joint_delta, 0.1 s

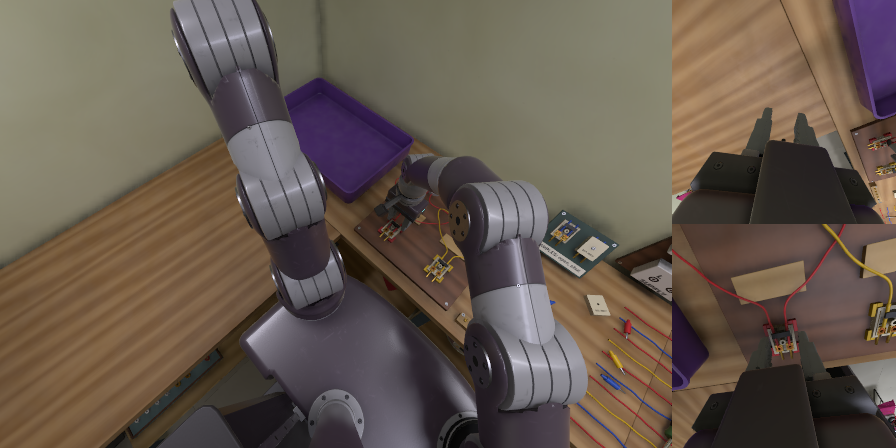R joints -50 57 2 75 0 45 51, 387 200 52, 0 0 -100, -2 -100 0, 40. L joints 70 18 13 108 0 40 -21, 185 533 167, 0 0 -100, 76 -65 0, 34. Torso joints 696. Base. Camera -13 50 740, 34 34 -88, 71 -70 0

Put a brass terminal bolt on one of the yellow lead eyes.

R517410519591500481533500 L500499500501500499500500 B500500500
